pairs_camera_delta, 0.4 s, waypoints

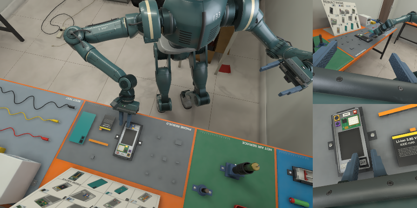R -151 94 794, -15 89 43, -96 -23 15, 25. L 441 -89 629, -94 33 0, -30 -84 45, 110. Base. Camera 797, -2 -44 -90

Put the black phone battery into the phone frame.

R: position x=-84 y=-14 z=+11 rotation rx=+0.6 ry=+0.4 rz=+0.2 grip=+43 | L: position x=+0 y=+0 z=+0 | base forward=+0 left=+0 turn_left=+0.0
